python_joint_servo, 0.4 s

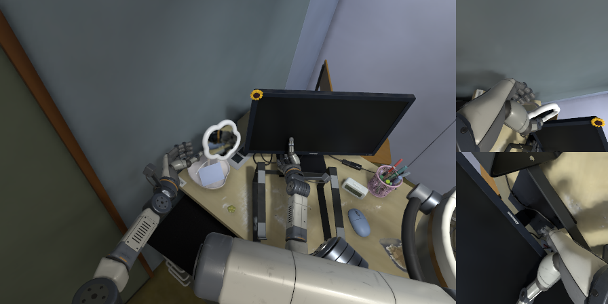R joints 7 3 52 86 17 -26 145, 416 -575 144, 79 -55 26, 8 -32 -94, 96, tips 15 -36 106, 21 130 107, 4 131 108, -13 131 104, -31 125 83. L joints 76 5 -101 66 143 6 47, 546 -222 290, -5 -100 -1, -93 4 36, 47, tips 15 -16 124, 21 -77 125, 4 -78 125, -12 -78 122, -27 -81 110. Torso joints 610. Camera 117 101 1038, 39 -43 -81, -68 -73 6
right.servo_j([0.115, 0.056, 0.913, 1.509, 0.303, -0.452, 2.526])
right.gripper.move(0.096)
right.move_thumb(0.015, -0.036, 0.106)
right.move_index(0.021, 0.130, 0.107)
right.move_middle(0.004, 0.131, 0.108)
right.move_ring(-0.013, 0.131, 0.104)
right.move_little(-0.031, 0.125, 0.083)
left.servo_j([1.328, 0.091, -1.754, 1.148, 2.491, 0.107, 0.821])
left.gripper.move(0.047)
left.move_thumb(0.015, -0.016, 0.124)
left.move_index(0.021, -0.077, 0.125)
left.move_middle(0.004, -0.078, 0.125)
left.move_ring(-0.012, -0.078, 0.122)
left.move_little(-0.027, -0.081, 0.110)
torso.move(0.610)

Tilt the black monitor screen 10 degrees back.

right.servo_j([0.081, 0.101, 0.857, 1.402, 0.401, -0.273, 2.498])
right.move_ring(-0.013, 0.131, 0.105)
left.servo_j([1.454, 0.438, -1.843, 1.552, 2.431, 0.158, 0.940])
left.gripper.move(0.046)
left.move_thumb(0.015, -0.015, 0.124)
torso.move(0.608)
